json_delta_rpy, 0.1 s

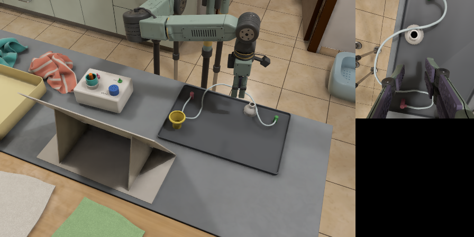R 538 404 118, -1 3 -100, 96 29 0, 37. Camera 1402 551 938, -60 -26 -76, -41 91 2

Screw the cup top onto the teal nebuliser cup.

{"arm": {"position": {"x": -4.9, "y": 14.8, "z": -5.2}, "rotation": {"roll": -0.5, "pitch": -0.1, "yaw": 3.6}}}
